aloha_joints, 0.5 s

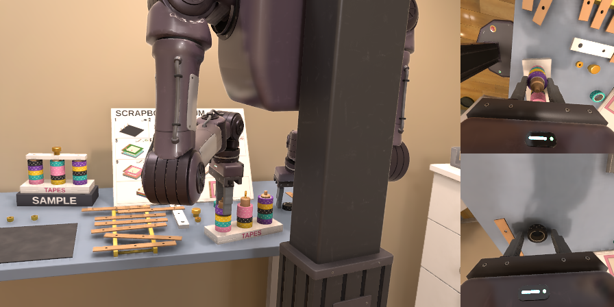R joints -16 -6 -2 103 29 -71 -17, 413 -236 18, 25 -6 -97, 20 98 -1, 57. L joints -16 8 -33 116 -18 -98 -39, 288 39 83, 1 0 -100, 100 -3 1, 40. Torso joints 831. Base. Camera -691 471 472, 89 -40 -23, -41 -91 4
[-0.283, 0.143, -0.582, 2.029, -0.320, -1.717, -0.688, 0.36, -0.271, -0.096, -0.036, 1.800, 0.499, -1.236, -0.301, 0.52, 0.831, 0.000, 0.000, 0.000]

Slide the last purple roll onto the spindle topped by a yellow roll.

[-0.282, 0.145, -0.583, 2.020, -0.320, -1.708, -0.686, 0.46, -0.270, -0.099, -0.038, 1.791, 0.503, -1.228, -0.295, 0.34, 0.831, 0.000, 0.000, 0.000]
